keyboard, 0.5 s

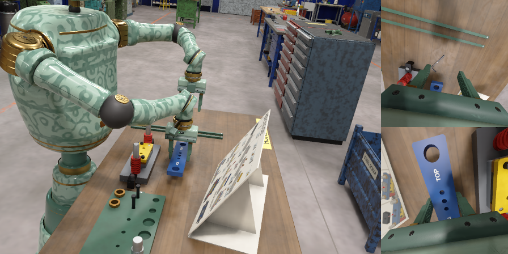R 12 604 1059, -1 100 0, -99 -1 11, 54. L 42 499 1289, 0 100 -1, 100 0 -10, 66. Base. Camera 663, 4 42 91, 100 -9 0

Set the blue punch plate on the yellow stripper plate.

R> a50 r83 w26 x10
